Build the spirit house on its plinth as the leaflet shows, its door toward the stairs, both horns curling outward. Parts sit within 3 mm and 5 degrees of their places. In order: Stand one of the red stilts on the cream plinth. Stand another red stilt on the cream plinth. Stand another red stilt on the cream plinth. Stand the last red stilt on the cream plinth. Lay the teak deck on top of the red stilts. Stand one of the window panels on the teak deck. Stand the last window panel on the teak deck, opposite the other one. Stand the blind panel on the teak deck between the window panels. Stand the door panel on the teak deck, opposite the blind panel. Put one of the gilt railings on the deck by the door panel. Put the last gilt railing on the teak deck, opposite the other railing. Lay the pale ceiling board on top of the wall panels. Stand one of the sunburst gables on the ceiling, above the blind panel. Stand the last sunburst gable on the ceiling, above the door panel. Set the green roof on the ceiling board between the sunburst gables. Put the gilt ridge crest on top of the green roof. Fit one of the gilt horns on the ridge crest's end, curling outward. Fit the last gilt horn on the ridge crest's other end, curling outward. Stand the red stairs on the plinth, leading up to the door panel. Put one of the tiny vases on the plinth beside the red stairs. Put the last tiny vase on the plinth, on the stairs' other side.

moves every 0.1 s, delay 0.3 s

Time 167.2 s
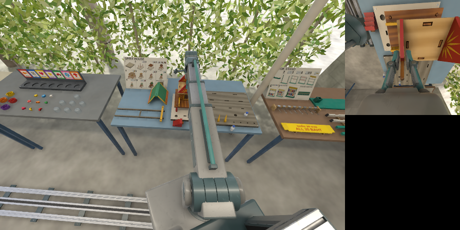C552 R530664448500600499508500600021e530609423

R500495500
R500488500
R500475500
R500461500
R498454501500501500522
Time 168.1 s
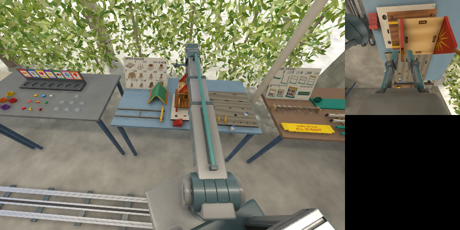C552 R530651448500600500508500600022e530600423

R454535528500532500500
R447543532500537500500
R443547534500539500500
R442548534500540500500
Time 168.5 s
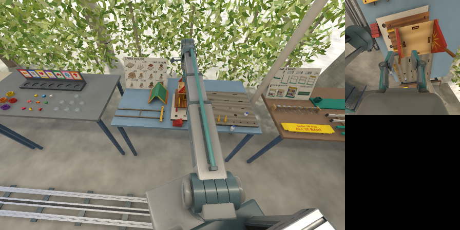C552 R521649452500600500527500596044e525595427

R443548534500540500500
R443548535501540500500
R443548535501540500500
R443548534501541500500
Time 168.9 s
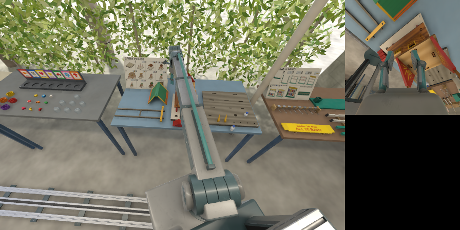C552 R505663462500600499562500578044e509608438

R444548534500540501500
R447544531501537501500
R455537527501532501500
R465529520501525500500
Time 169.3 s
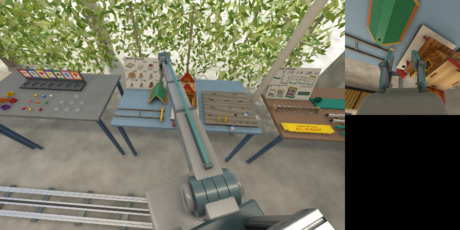C552 R486679474501600500591499542044e491622450

R477519514500517500500
R486512508500510500500
R493506504500505500500
hold
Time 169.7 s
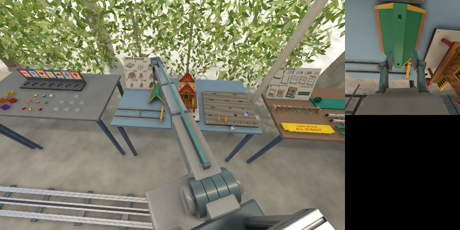C552 R469694484500600500600500501044e477634460

hold
hold
hold
hold
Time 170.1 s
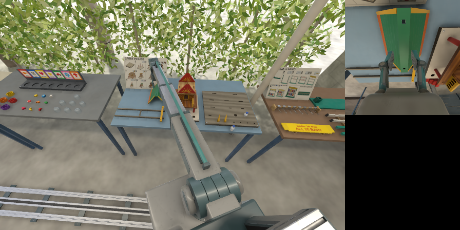C552 R466696486500600500600500495044e473637462

hold
R503506500500501500500
R504512500
R504515500500502501500
R502514501
R501509500
R500505500500500500460
R500502500500500500460
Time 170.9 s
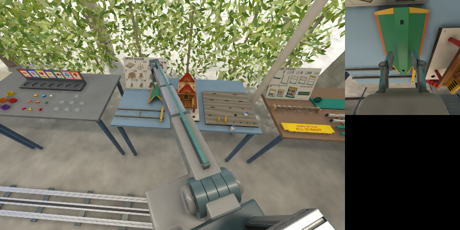C552 R467699486500600500600500494044e474640462

R500501500500500500460
R500500500500500500462
hold
hold
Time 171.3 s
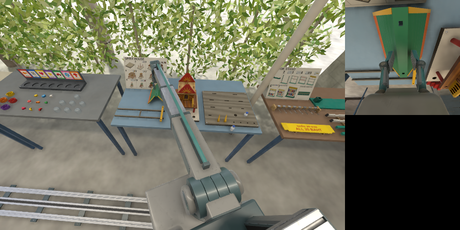C552 R467701486500600500600500493038e475642462

R500499500
R500492500
R500481500
R500461500
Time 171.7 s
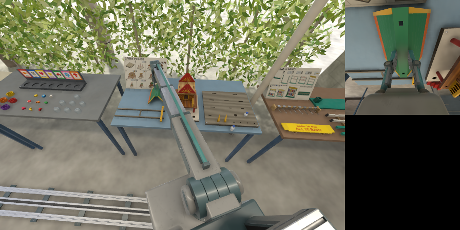C552 R467701486500600500600500493026e475642462

R500444500
R500430500
R500423500
R500420500
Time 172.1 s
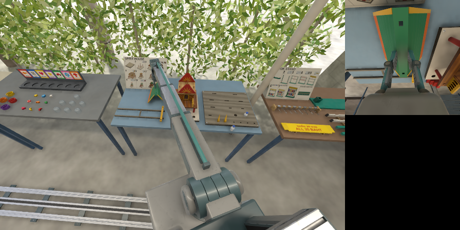C552 R465698487500600500600500493026e473638463

R500419499
R500420499
R500420499
R500420500
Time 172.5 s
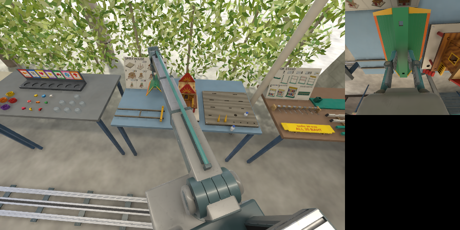C552 R465675487500600500600500493026e473616463

R502420500
R508422498
R519426494
R536439488
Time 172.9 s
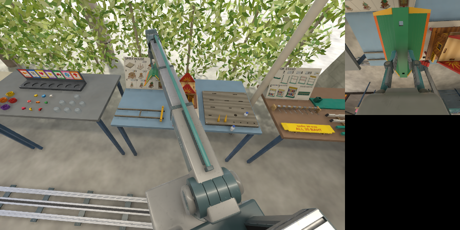C552 R465648487500600500600500493026e473592463

R552454482
R566474478
R573487476
R575496475
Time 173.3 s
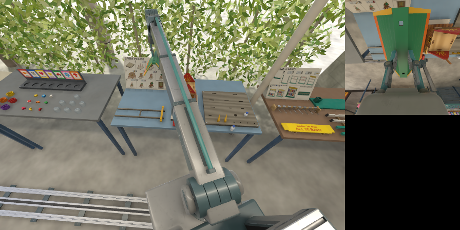C552 R471620486500600500600500493026e477569462

R576499475
R576500474
R575503475
R567513477
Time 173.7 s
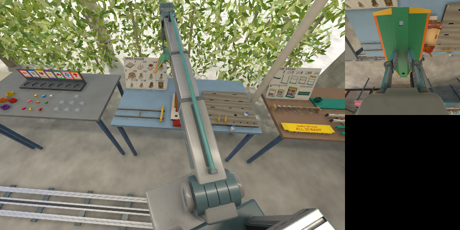C552 R496613477499600500600501493026e500563453

R557526481
R538545488500501499500
R522558493
R508558497
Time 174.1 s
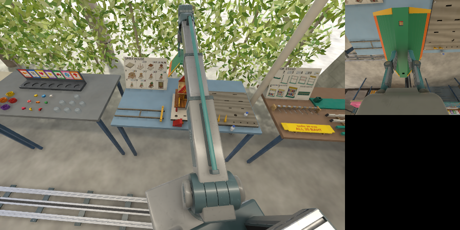C552 R518613469499600500600501493026e523565444

R503550499
R501535500
R500523500
R500512500
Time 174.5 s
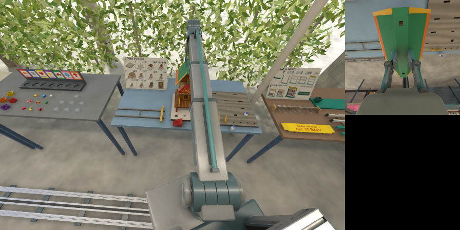C552 R531631465500600500600500492026e531580440

hold
hold
hold
hold
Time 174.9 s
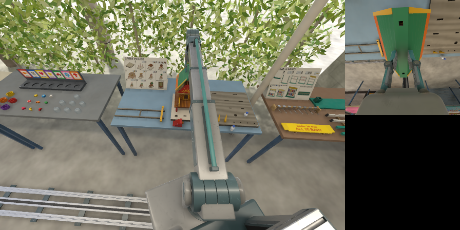C552 R529642466500600500600500493026e529589442

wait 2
R499500500
R499503500500499500500
R499505500
R500506500
R500506500
R500506500
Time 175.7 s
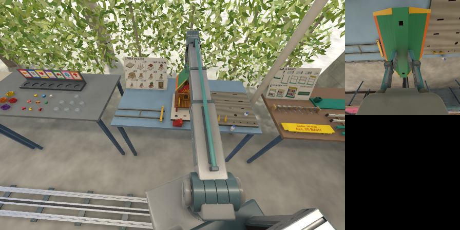C552 R531642465500600500600500493026e531590440

R500506500
R500506500
R500506500
R500506500
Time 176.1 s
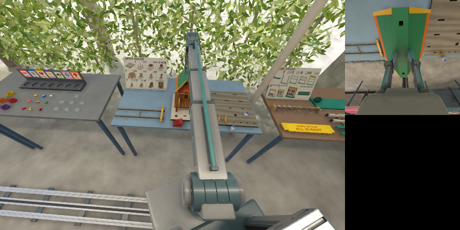C552 R531645465500600500600500493026e531592440

R500506500
R500506500
R500506499
R500506499
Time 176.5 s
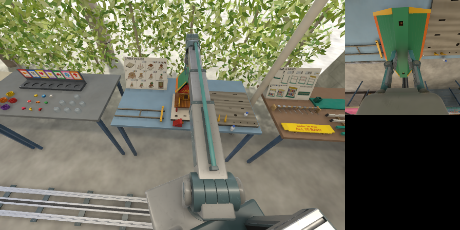C552 R531647465500600500600500493026e531594440

R500506499
R500506500
R500506500
R500506500
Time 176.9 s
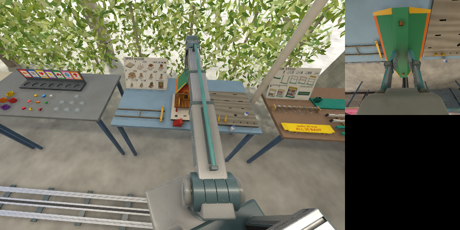C552 R529649466500600500600500493026e529596441

R500506500
R500506500
R500506500
R500506500
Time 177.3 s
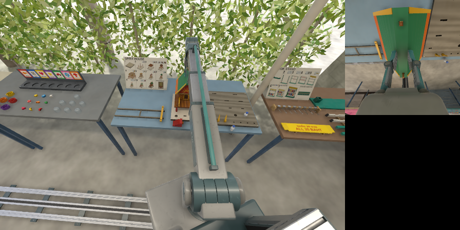C552 R529652466500600500600500493026e529598441

R500505500
hold
hold
R500501500500500500514
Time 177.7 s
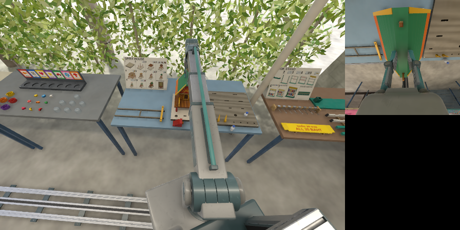C552 R529654466500600500600500493026e529600441

hold
hold
hold
R500499500
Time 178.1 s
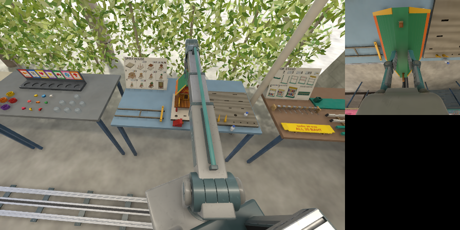C552 R531654465500600500600500493026e531600440

R500492500
R499484499500500500494
R494480496
R486482491
R471491481
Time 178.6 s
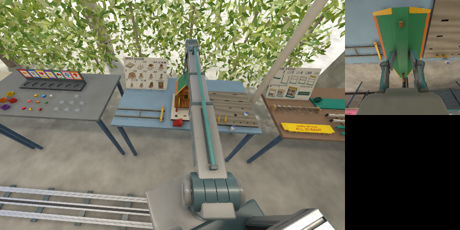C552 R531654465500600500600500493040e531600440

R457500471
R444506463
R438509458
R435510457
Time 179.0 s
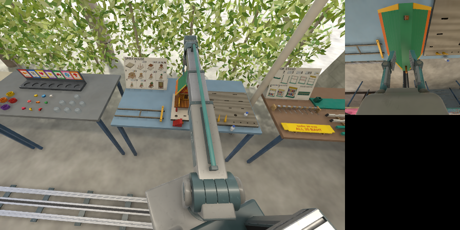C552 R527648462500600500600500493034e528595437

R434511456
R435515457
R438522459
R447537464
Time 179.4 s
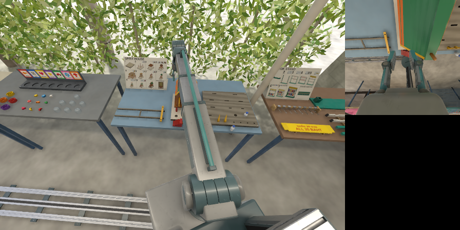C552 R507650449500600501600500493034e510597424

R457552472
R473566482
R485574491
R494578496
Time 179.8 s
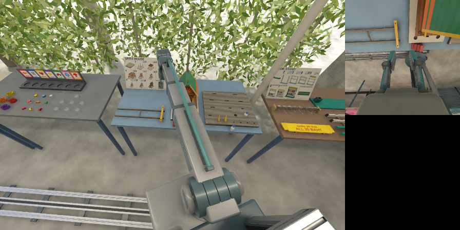C552 R486657435501600501600499493034e493604411

R498579499
R500578500
R501576500
R501567500
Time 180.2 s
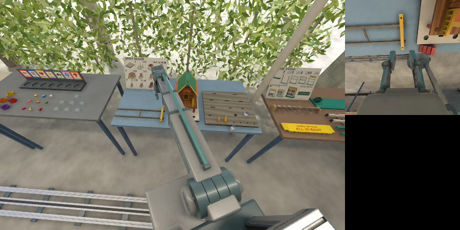C552 R479678431500600500600500493034e487624407

R500555500
R500539500
R500525500
R500513500
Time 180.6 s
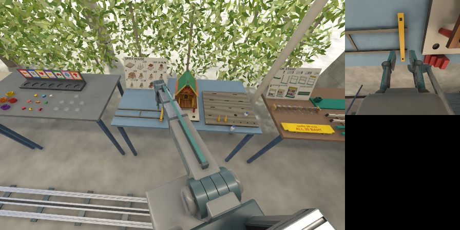C552 R479707431500600500600500493034e487646407

hold
hold
hold
hold
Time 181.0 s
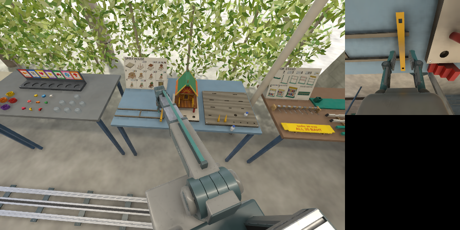C552 R479717431500600500600500493034e487655407

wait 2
R499507501
R499513502
R499516502
R499514501
hold
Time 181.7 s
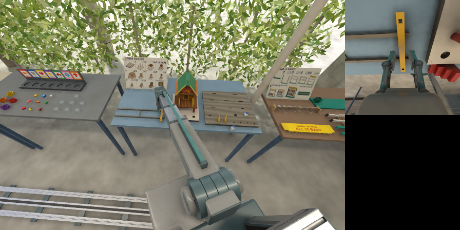C552 R479719431500600500600500493034e486656407

R500505500500500500466
hold
hold
hold
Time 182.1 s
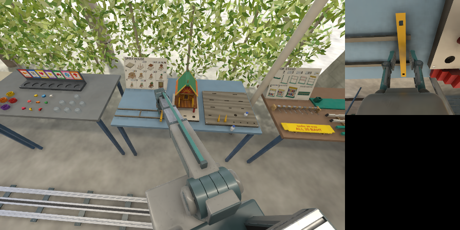C552 R478723431500600500600500493034e486660408

hold
hold
hold
hold
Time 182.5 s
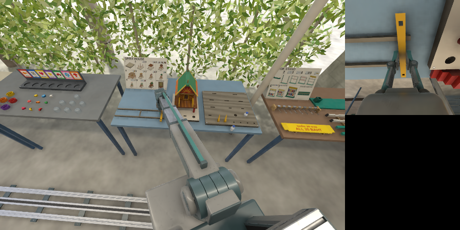C552 R478724431500600500600500493016e486661408

R500498500
R500490500
R500478500
R500459500
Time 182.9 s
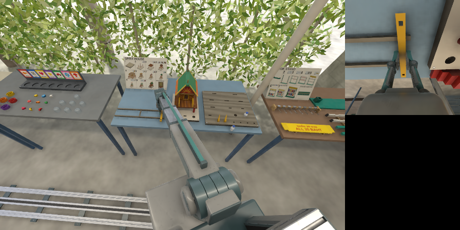C552 R478724431500600500600500493015e486661408

R502442501
R510430506
R520426513
R533429521
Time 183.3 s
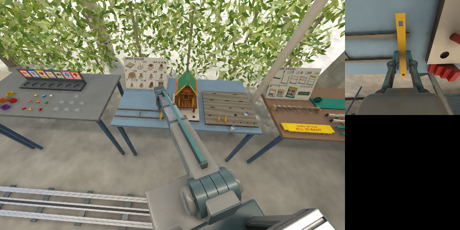C552 R478715431500600500600500493015e486655408

R542434527
R548438531
R550440533
R551440533
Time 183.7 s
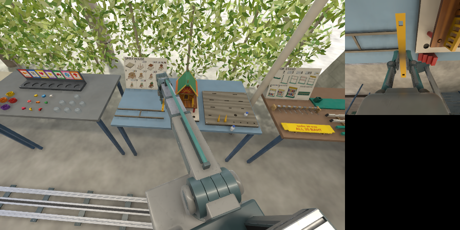C552 R484694435500600500600500493015e491635411

R551441533
R551441533
R550441533
R550441532
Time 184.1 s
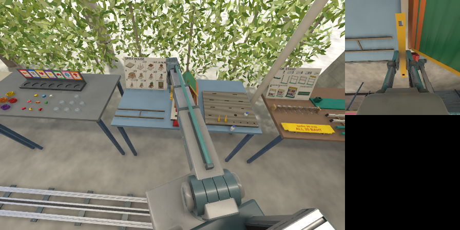C552 R500673445500600500600500493015e505617420

R548443531
R542451527
R533462522
R522483514
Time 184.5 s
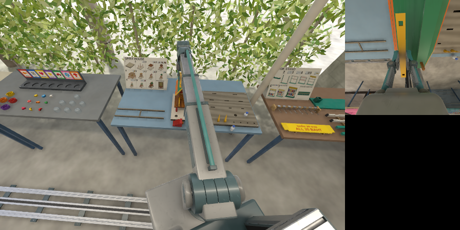C552 R519650457500600500600500493015e519599431

R512501508
R506513503
R502515501
R501511500
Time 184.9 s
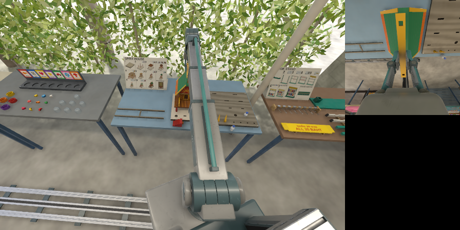C552 R530639464500600500600500493015e530587439

R500507500
hold
hold
hold
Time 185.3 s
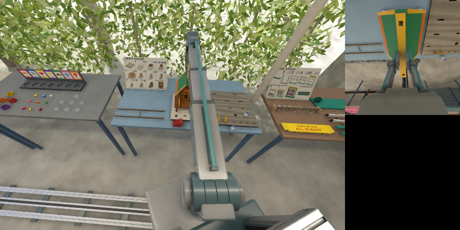C552 R531643465500600500600500493015e531591440

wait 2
R500501500
R500503500499501500500
R500505500
R500506500
R500506500
R500506499
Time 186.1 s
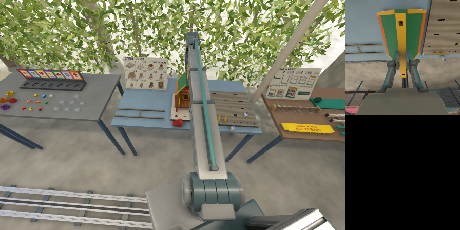C552 R531644465500600500600500493015e531592440

R500507500
R500507500
R500507500
R500507500
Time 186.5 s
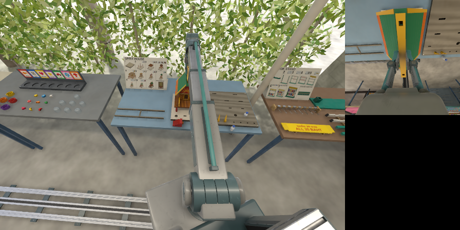C552 R531646465500600499600500492015e531593441

R500507500
R500507500
R500506500
R500506500
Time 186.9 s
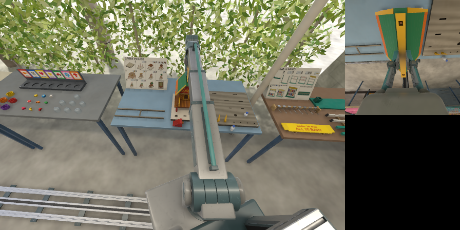C552 R531648465500600499600500492015e531595440

R500506500
R500507500
R500506500
hold
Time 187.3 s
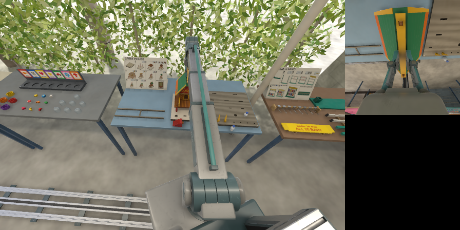C552 R531651465500600499600500492015e531597440

hold
hold
R500500500500500500500
hold
